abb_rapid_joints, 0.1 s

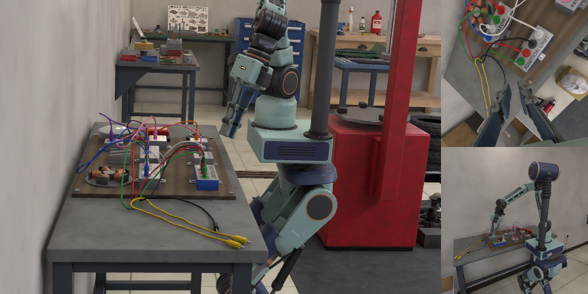R joints -37 10 41 114 -32 50 137, 231 425 179, 34 15 -93, -60 -73 -33, 18. Torso joints 305. Base. Camera 440 2002 548, -12 -96 -25, -99 11 5
MoveAbsJ [-37.4,9.9,40.8,113.7,-31.9,49.8,137.3], vmax, fine, tool0;
g_MoveTo 17.9;
Set_torso [305.4];
Set_base [0.0,0.0,0.0];

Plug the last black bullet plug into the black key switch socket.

MoveAbsJ [-35.0,12.3,40.2,111.2,-26.5,44.7,137.3], vmax, fine, tool0;
Set_base [-0.1,-0.1,0.0];
